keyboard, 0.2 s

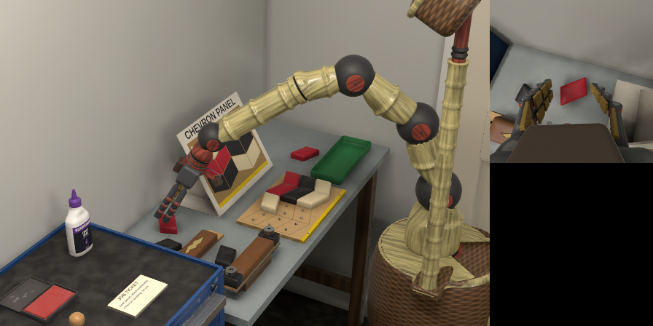R -228 1195 1882, -50 86 8, 17 1 99, 85. Camera 1268, 0 49 87, 100 0 0

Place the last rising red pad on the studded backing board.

> d1 f5 w1
